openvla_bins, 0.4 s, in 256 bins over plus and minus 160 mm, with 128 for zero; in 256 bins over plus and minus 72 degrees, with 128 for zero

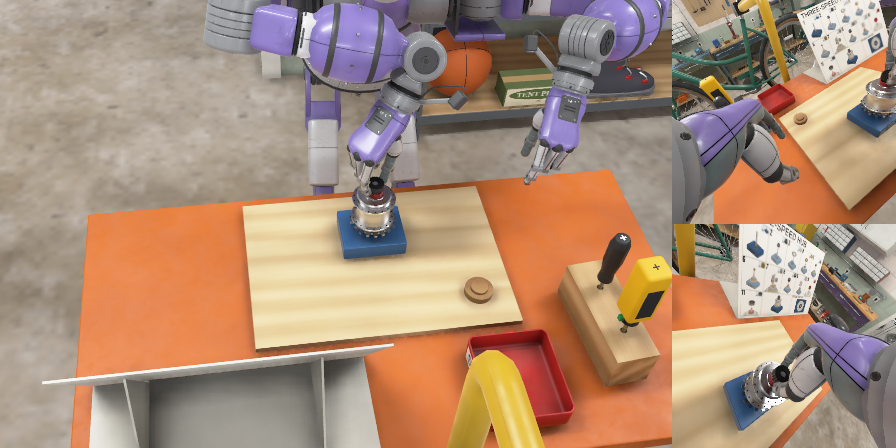R 65 -67 1351, -2 66 75, -72 51 -47, 14, tips 14 26 124, 15 66 126, 7 45 63, -10 43 56. L 323 -101 1382, -28 62 73, 8 -75 66, 33, tips 15 -13 124, 15 -80 126, 6 -44 74, -10 -40 66. Camera 1119, 2 -66 -75

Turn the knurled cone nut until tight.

128 129 128 130 89 83 48 127 121 129 128 134 129 129 127 128 128 128 128 128 128 128 128 128 128 88 128 128 128 128 128 128 128 128 128 128 128 128
